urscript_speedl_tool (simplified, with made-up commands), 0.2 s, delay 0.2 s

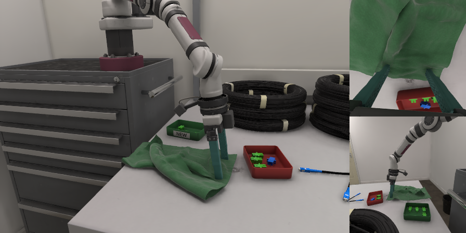R 107 311 541, 15 99 -5, 34 0 94, 80. Camera 1085, -1 32 95, 100 3 0

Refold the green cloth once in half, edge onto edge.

speedl(in_tool([-0.002, -0.005, -0.002, -0.01, -0.02, -0.01]), a=5)
rq_move(0)
